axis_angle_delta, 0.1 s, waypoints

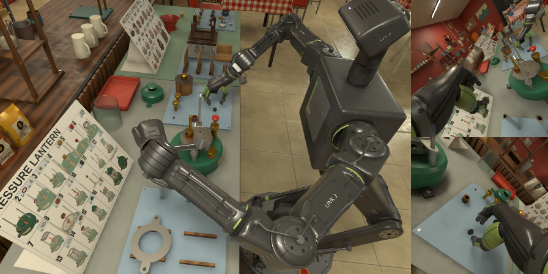R 417 -277 51, 0 0 -100, 99 14 0, 38, tips 15 20 124, 24 73 125, 7 73 125, -10 40 66, -21 39 60. L 563 190 244, 14 -36 -92, -36 85 -38, 24, tips 15 -20 124, 15 -74 125, 7 -44 74, -10 -40 66, -21 -39 60. Base. Camera 408 705 808, 3 -71 -71, -99 -9 5

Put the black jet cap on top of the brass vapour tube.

right position: 0.0 0.0 -0.7; rotation: -0.03 -0.33 -0.94 0.4; gripper: 3.9; thumb: 0.0 0.0 0.0; index: 0.0 0.1 0.0; ring: 0.0 0.0 -0.1; little: 0.1 0.0 0.0
left position: 0.0 0.1 0.0; rotation: 0.16 0.11 0.98 0.7; gripper: 2.4; thumb: 0.0 0.0 0.0; index: 0.0 -0.1 0.0; middle: 0.0 0.0 0.0; ring: 0.0 0.0 0.0; little: 0.1 0.0 0.0
base: 0.0 0.0 0.0
